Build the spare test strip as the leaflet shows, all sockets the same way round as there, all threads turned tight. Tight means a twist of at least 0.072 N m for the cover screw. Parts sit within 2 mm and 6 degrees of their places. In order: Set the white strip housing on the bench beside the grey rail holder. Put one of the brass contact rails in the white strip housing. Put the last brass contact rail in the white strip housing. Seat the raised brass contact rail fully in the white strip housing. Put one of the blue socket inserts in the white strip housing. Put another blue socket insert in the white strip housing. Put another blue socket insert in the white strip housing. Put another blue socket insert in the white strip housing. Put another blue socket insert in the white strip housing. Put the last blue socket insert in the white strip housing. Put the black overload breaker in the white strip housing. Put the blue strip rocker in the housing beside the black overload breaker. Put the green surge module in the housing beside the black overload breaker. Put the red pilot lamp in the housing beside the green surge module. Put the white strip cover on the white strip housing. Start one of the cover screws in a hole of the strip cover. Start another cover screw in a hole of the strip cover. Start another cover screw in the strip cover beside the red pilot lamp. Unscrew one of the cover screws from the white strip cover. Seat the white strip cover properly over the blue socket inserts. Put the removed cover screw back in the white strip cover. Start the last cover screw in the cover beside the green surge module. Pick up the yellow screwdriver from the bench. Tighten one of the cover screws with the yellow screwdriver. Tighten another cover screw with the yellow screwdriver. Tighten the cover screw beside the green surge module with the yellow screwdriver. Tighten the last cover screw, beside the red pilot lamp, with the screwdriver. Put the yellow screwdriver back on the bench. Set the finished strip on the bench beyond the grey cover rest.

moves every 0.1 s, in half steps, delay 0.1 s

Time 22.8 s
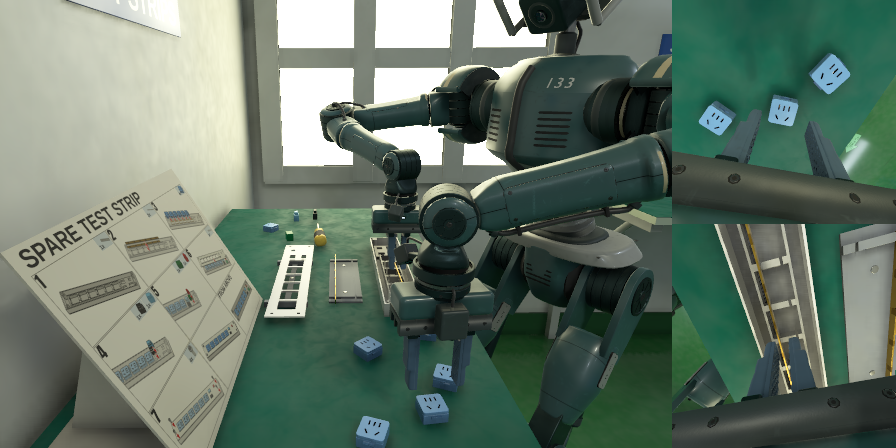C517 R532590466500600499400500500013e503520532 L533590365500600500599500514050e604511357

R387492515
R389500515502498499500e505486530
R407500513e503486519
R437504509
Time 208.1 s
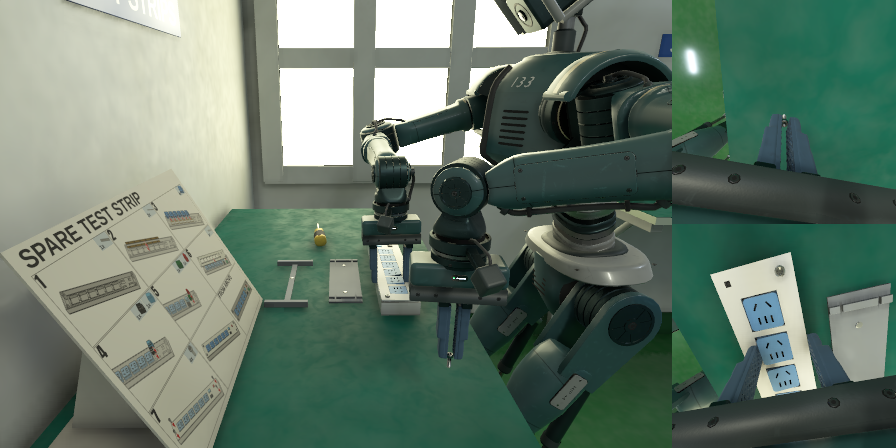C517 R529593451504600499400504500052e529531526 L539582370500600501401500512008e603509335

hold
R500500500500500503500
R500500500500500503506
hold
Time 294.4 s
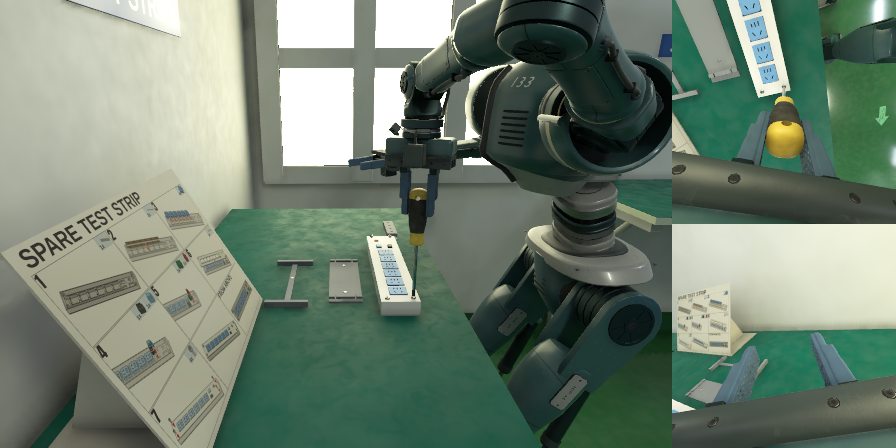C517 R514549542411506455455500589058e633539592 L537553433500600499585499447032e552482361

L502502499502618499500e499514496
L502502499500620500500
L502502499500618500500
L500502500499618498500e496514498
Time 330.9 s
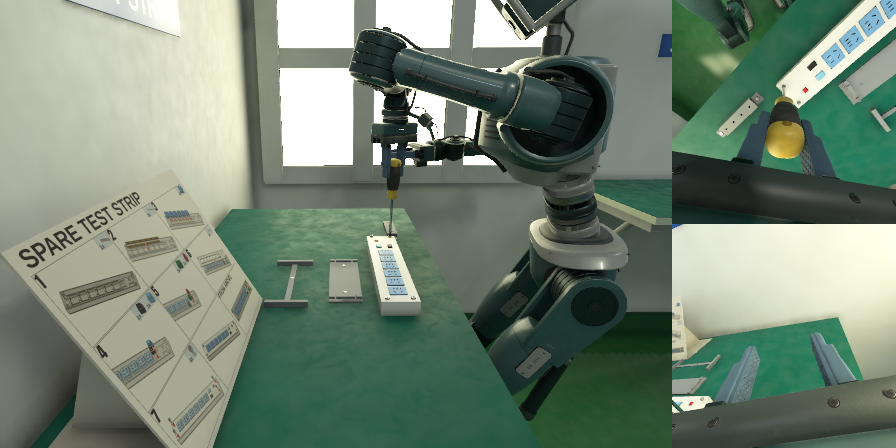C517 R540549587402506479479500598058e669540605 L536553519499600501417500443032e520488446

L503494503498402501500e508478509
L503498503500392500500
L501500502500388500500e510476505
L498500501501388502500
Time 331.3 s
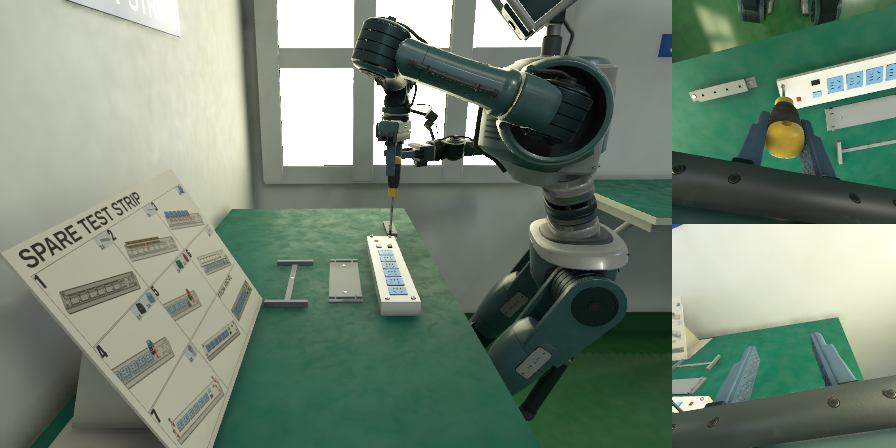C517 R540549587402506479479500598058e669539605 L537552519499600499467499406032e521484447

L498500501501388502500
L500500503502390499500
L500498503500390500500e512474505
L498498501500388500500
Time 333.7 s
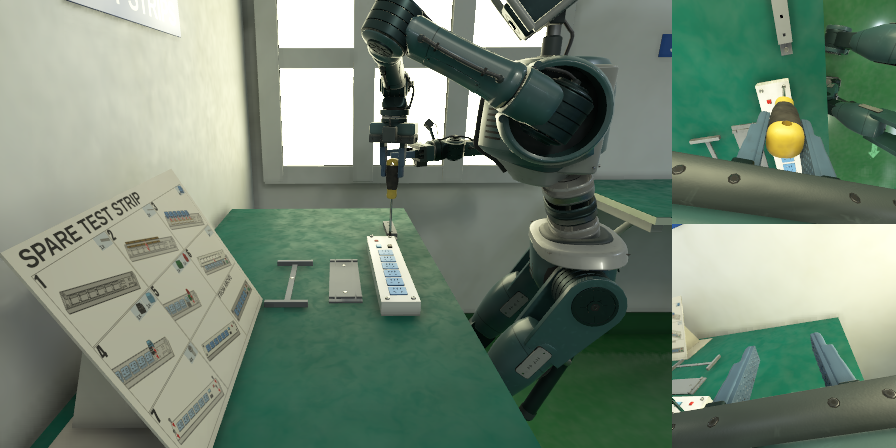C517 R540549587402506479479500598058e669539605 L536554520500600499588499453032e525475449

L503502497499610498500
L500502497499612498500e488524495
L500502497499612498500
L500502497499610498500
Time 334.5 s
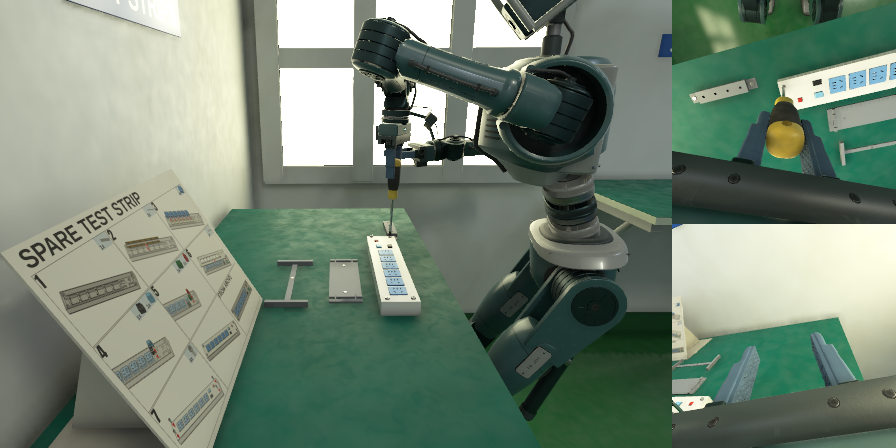C517 R540549587402506479479500598058e669540605 L537554519499600500448499415032e521485447

hold
hold
hold
hold
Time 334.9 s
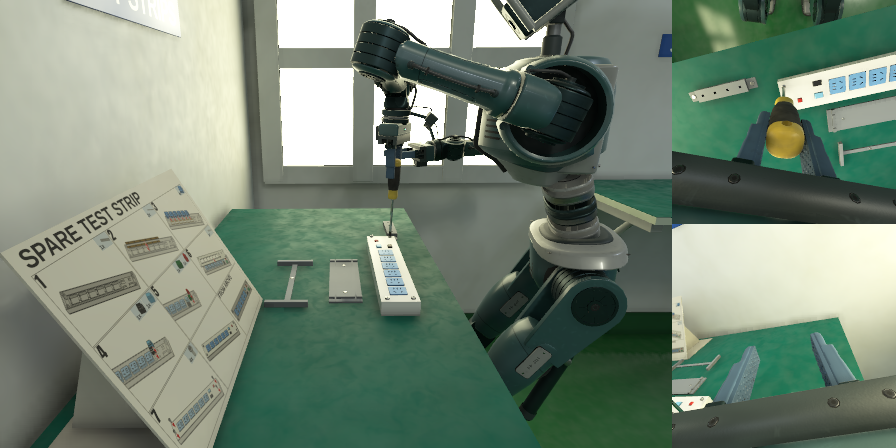C517 R540549587402506479479500598058e669539605 L537554519499600500457499410032e521485447

L500500500500510500500
L500500500500518500500
L500496500500514500500
L500490500
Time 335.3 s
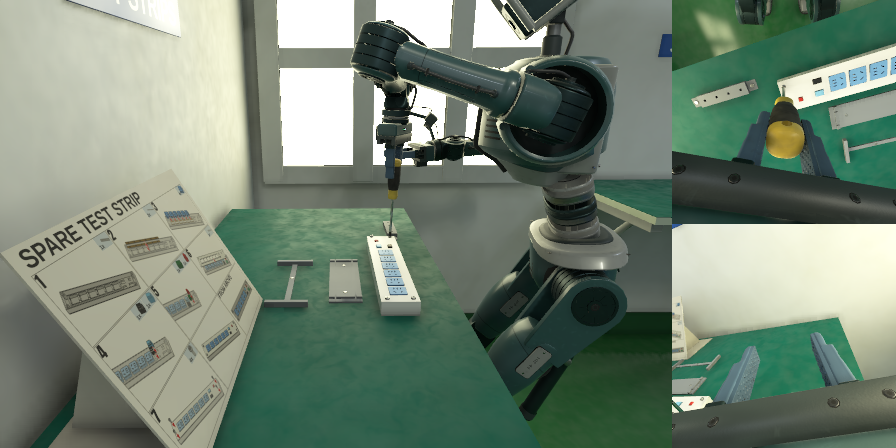C517 R540549587402506479479500598058e669539605 L537554519499600500450499413032e520485447

L500486500e504488499
L500488500e504488499
L500494500
hold
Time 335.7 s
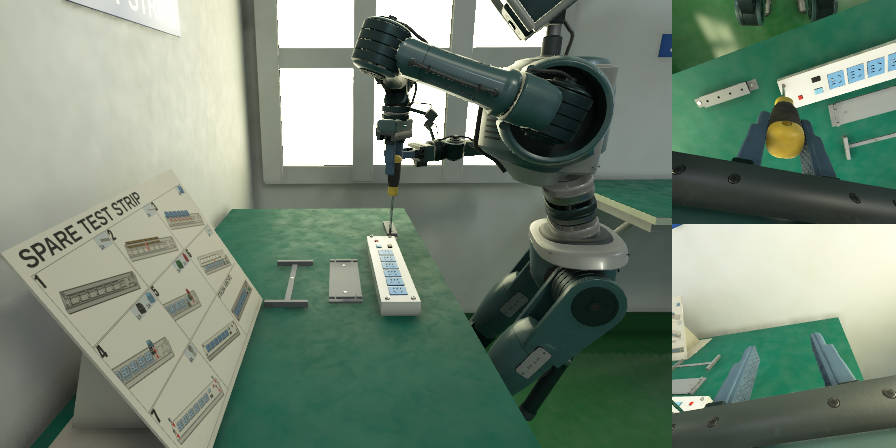C517 R540549587402506479479500598058e669539605 L537551519499600500449500414032e521484446

hold
L500490500500496500500
L500482500500488500500
L497482500500468500500
L494490500500448500500
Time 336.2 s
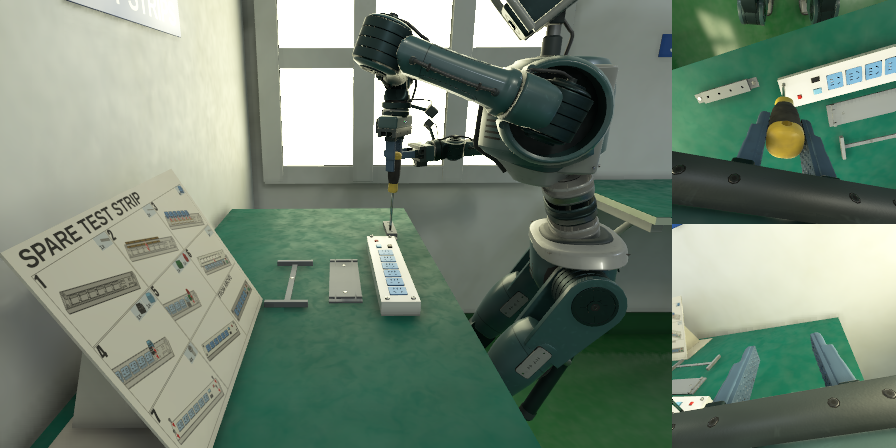C517 R540549587402506479479500598058e669539605 L537549519499600500456500410032e521483446

L492496499500428500500
L492498499500412500500e510478502
L490498501500400500500
L490498501500392500500
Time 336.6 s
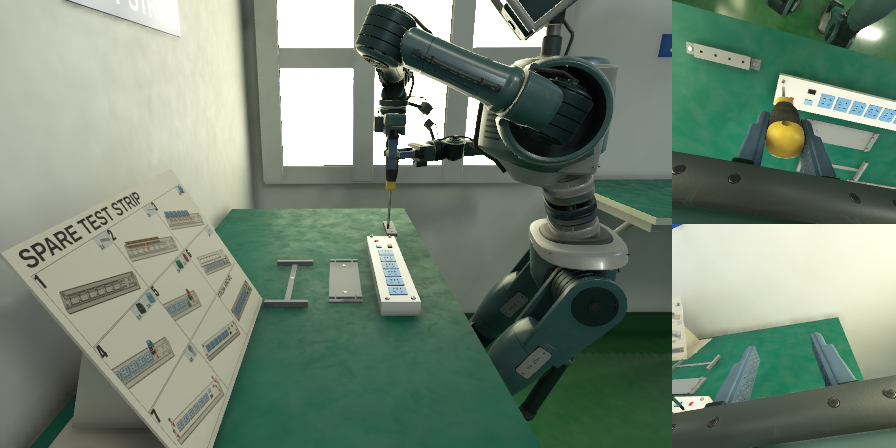C517 R540549587402506479479500598058e669540605 L535548519499600499512499401032e523479446

L490500501500390500500
L490500501501388502500e514472504
L489498499500388503500e517468504
L489498499500390500500e515472506
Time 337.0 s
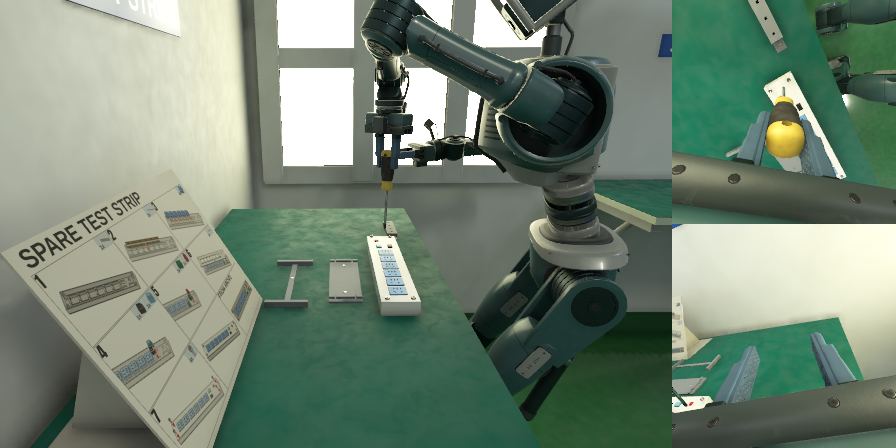C517 R540549587402506479479500598058e669539605 L532548519500600499581500442032e525474447

L490500501500390500500e515474506
L490500501500388500500e516474507
L490500501500388503500e519472507
L490500501500388503500e521472509
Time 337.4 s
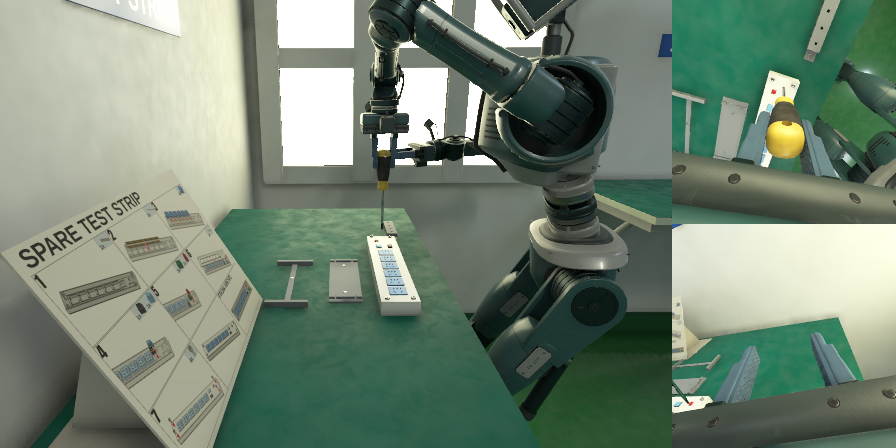C517 R540549587402506479479500598058e669540605 L530548519501600499598499521032e529468448

L490498501500388500500e522472510
L490498501500388500500
L490500501501390502500
L490500501501390502500
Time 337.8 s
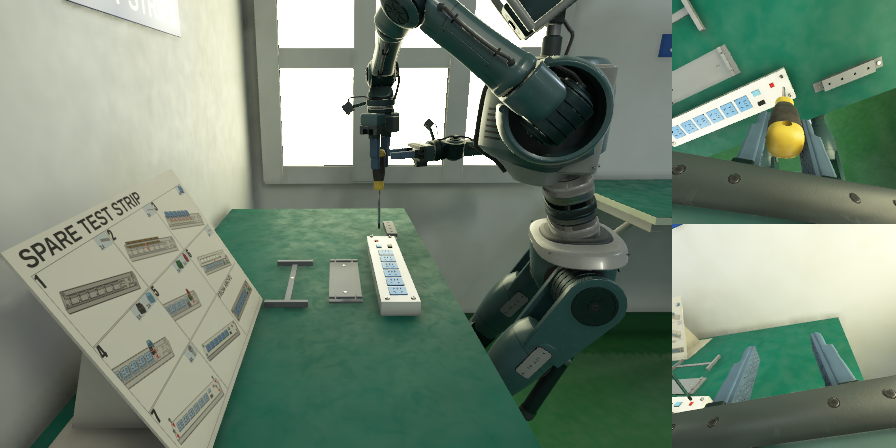C517 R540549587402506479479500598058e669539605 L528548519501600499550500587032e533462450

L489498499500388500500
L487500500500390500500
L490500501498398501500e533472524
L493500501498408501500e533474524
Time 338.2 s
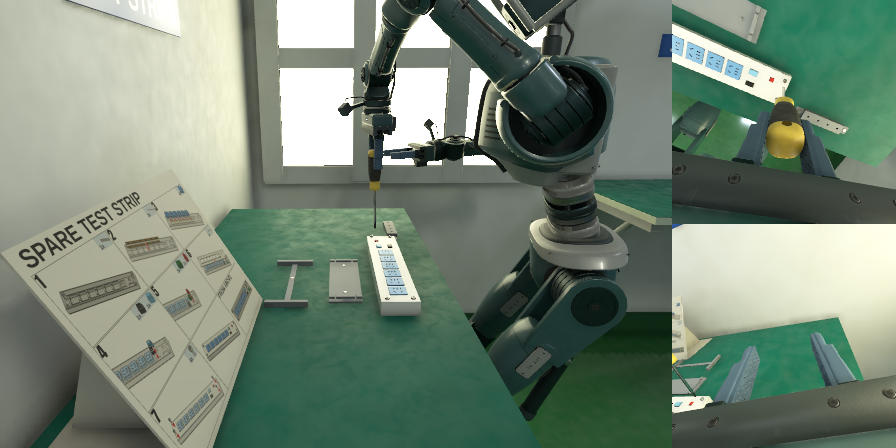C517 R540549587402506479479500598058e669539605 L525548519501600500471500596032e539457453

L493500501501426502500
L493502501501444502500
L496508498500464500500
L497512500500482500500e495504504
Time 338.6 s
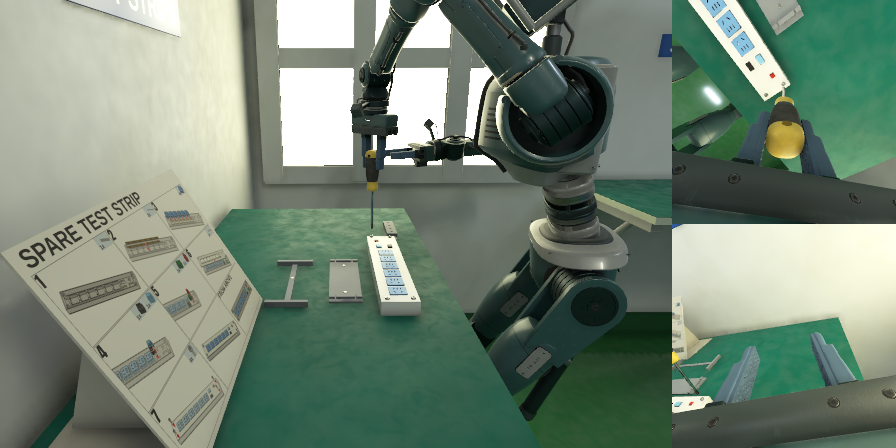C517 R540549587402506479479500598058e669539605 L524548519500600501428499569032e544453458

L500508500500494500500e493506501
hold
hold
L502504499500500500500
L502508496
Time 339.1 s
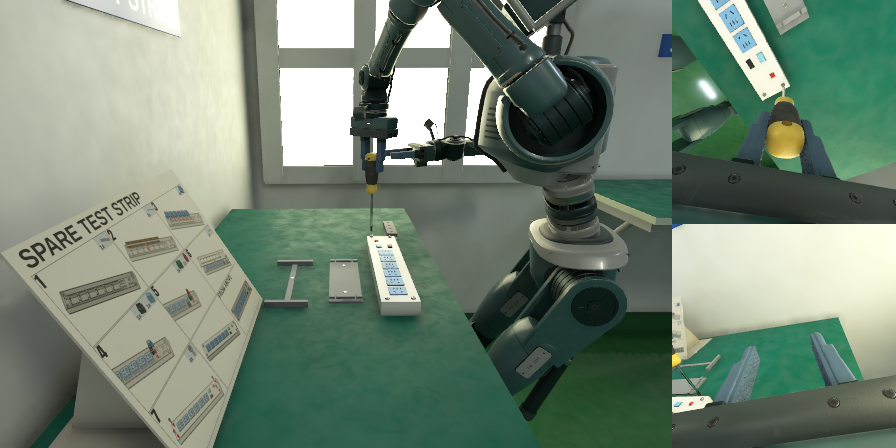C517 R540549587402506479479500598058e669540605 L524550519500600501424499565032e544453458

L500508497
L500506500
L500510500
L500514500
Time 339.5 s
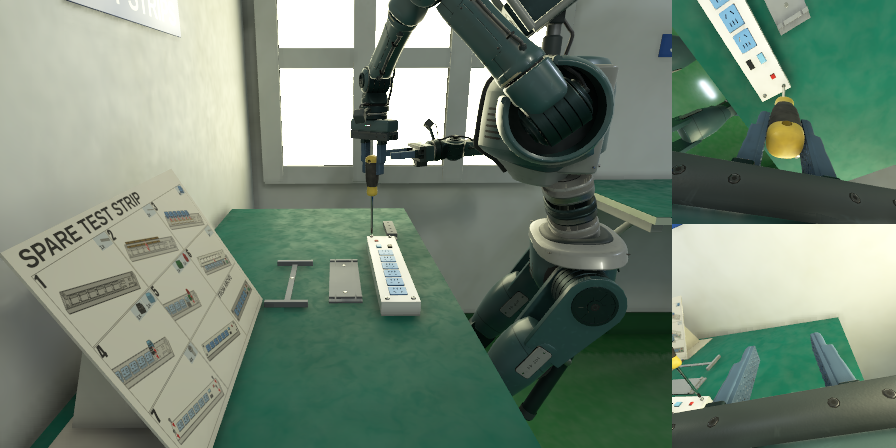C517 R540549587402506479479500598058e669539605 L524551518500600501424499565032e543454459

L500510500
hold
hold
L500504500500550500500
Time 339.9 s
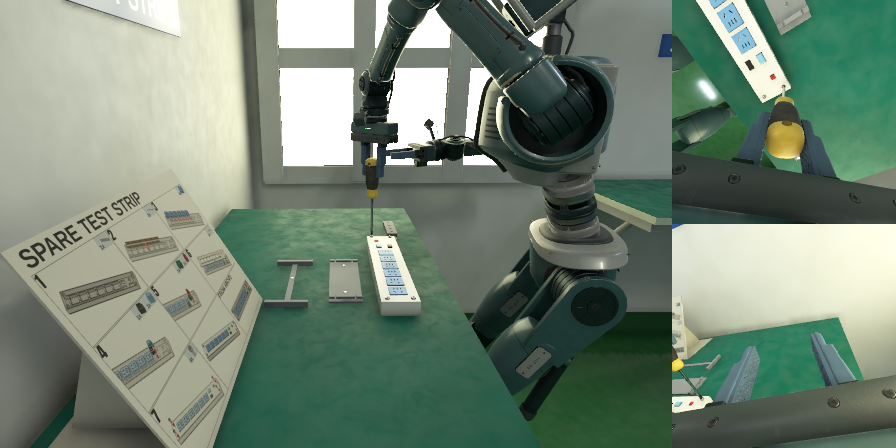C517 R541549587402506479479500598058e669539605 L524553518500600501424499565032e543454459

L500504500500598500500
L497504500502618499500
L498502501502618499500
L498502501500618500500
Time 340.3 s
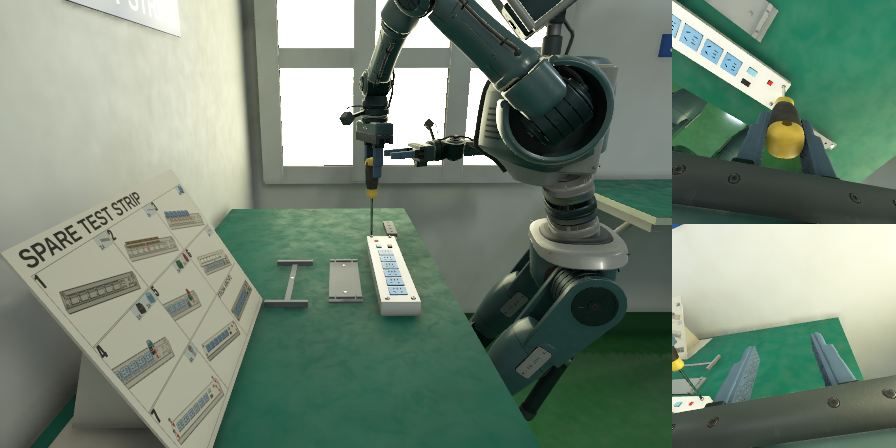C517 R541549587402506479479500598058e669540605 L524553519500600501472499596032e537459455

L500502500500620500500
L500502500502620499500e472534482
L500502500502620499500
L501502502500620500500
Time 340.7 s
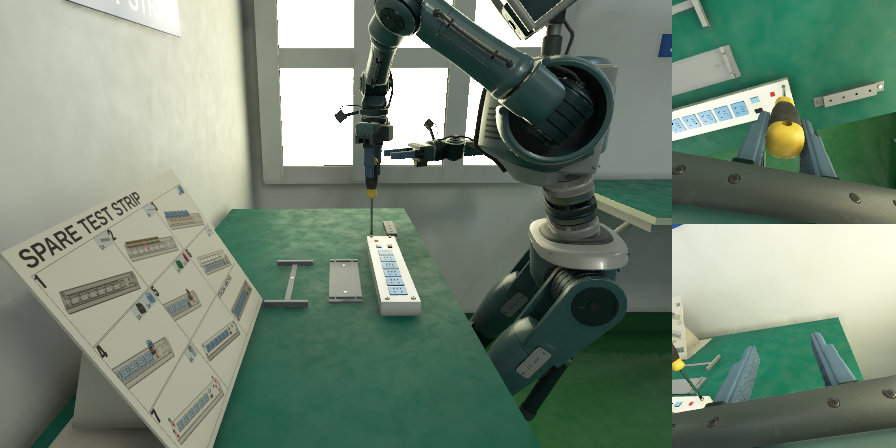C517 R540549587402506479479500598058e669539605 L524553519500600500556500583032e531466450

L501502502500620500500
L500502500500620497500e481532490
L500502500500620497500
L502502499500620497500
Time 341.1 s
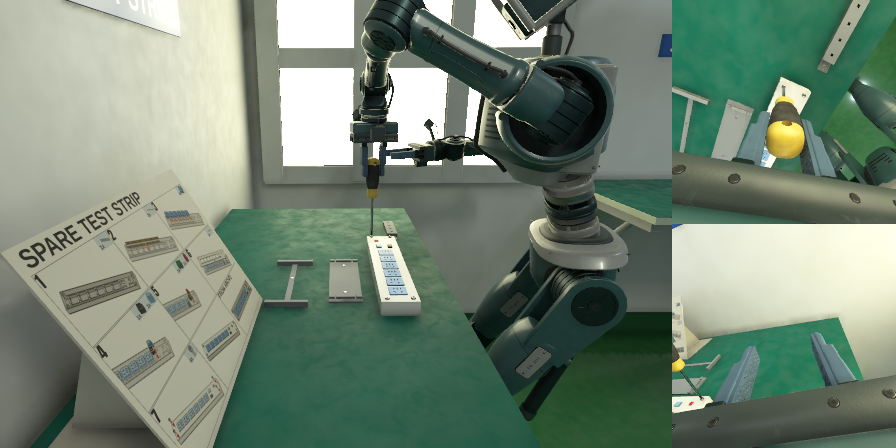C517 R540549587402506479479500598058e669540605 L524553519500600500600500509032e526473448

L502502499500618500500
L502502499499618498500e488524495
L502502499499620498500
L502502499499620498500
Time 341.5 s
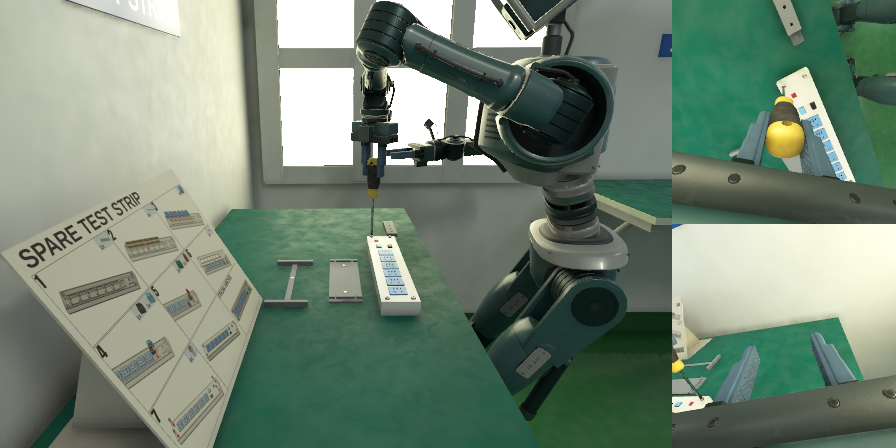C517 R540549587402506479479500598058e669539605 L524553519500600499570500429032e523479447

L500502497499618498500e491524492
L500502497499618498500
L500502497499618498500
L500502497499618498500e493518495
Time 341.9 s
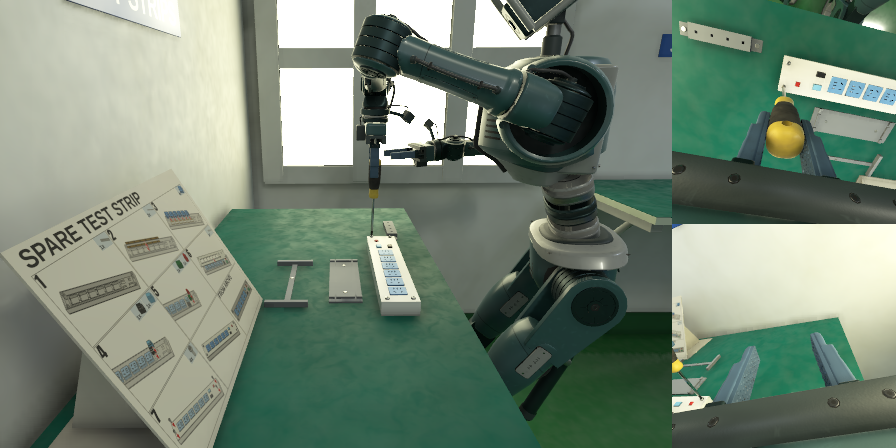C517 R541549587402506479479500598058e669540605 L524553519499600500488500401032e521484445

L500500497499608498500
L500494497499550498500
L500490500499486498500
L500490500498434501500
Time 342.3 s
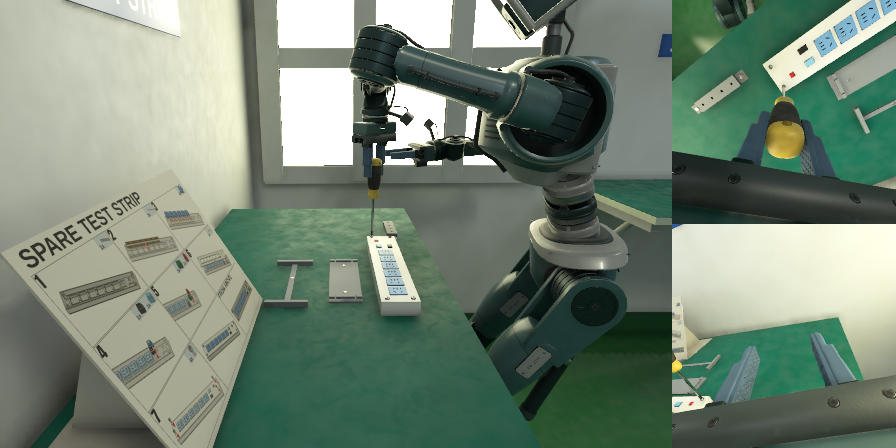C517 R540549587402506479479500598058e669539605 L524553519499600500429500430032e520487444

L501496502498404501500e508478506
L501498502500394500500
L500498503500392500500
L498500501500390500500e508478504
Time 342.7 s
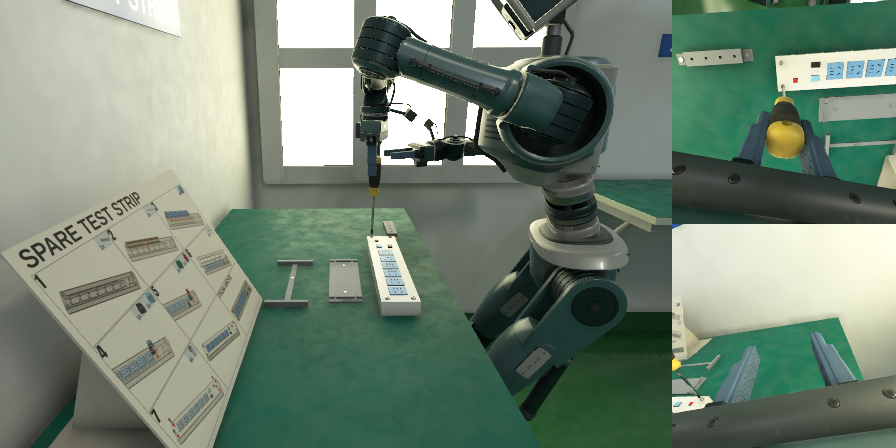C517 R540549587402506479479500598058e669540605 L524552519500600499483499402032e521483445

L498500501501392502500
L500500500501392502500
L500500500500392500500
L498498501500390500500e512474505
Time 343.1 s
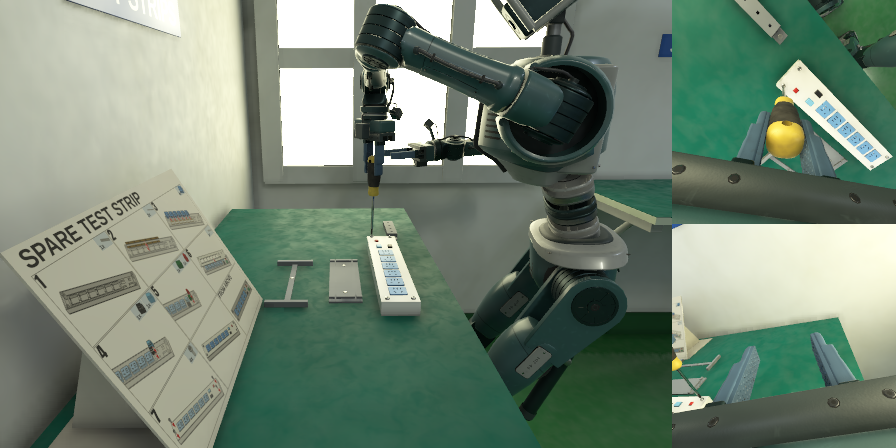C517 R540549587402506479479500598058e669539605 L524552519500600499560499420032e523479446

L498498501500390500500
L498498501501392502500
L500500500500392500500e516472507
L500500500500392500500
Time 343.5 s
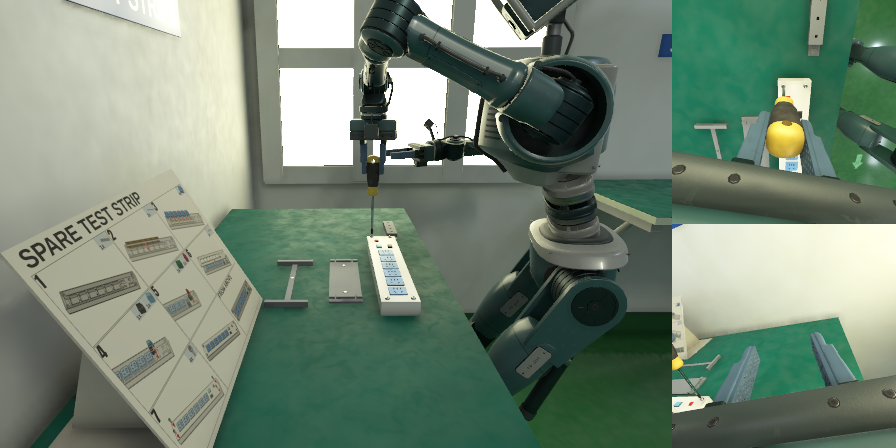C517 R540549587402506479479500598058e669539605 L524552519501600500599499489032e525474447

L500500500500392500500
L499500498500392500500
L499500498500392500500e523468512
L500498500500390500500
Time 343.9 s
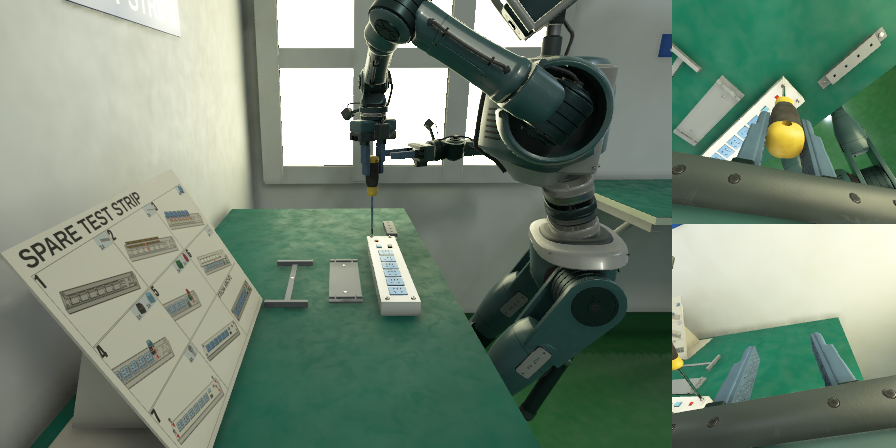C517 R540549587402506479479500598058e669539605 L524552519501600500576499565032e529468449

L500498500500392500500
L500500497500392500500
L500500497500390500500
L502500499500392500500
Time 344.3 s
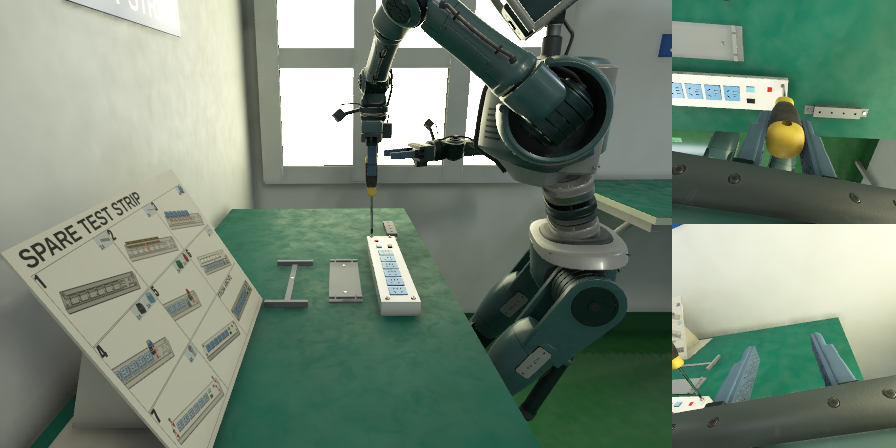C517 R540549587402506479479500598058e669539606 L524552519500600501505499600032e535461452

L500500500500394500500e537468529
L500506500499414498500
L500510500499440498500
L500508500500466500500
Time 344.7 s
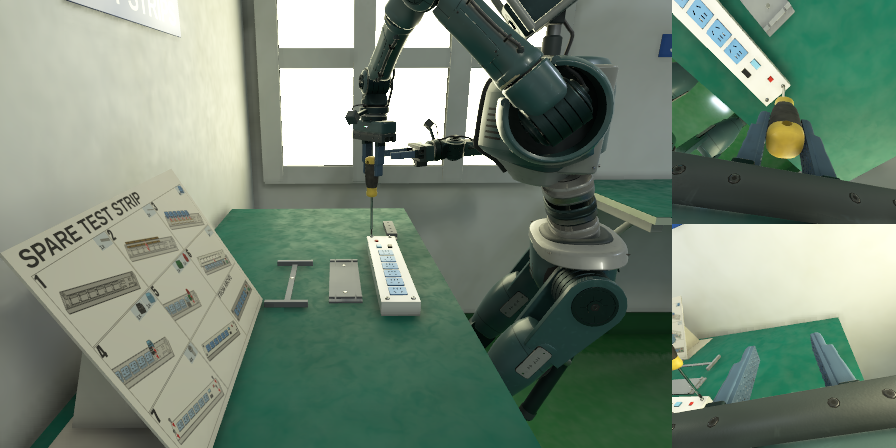C517 R541549587402506479479500598058e669539605 L524552518500600501436499577032e542455457

hold
hold
L500502500
L500502500500510500500
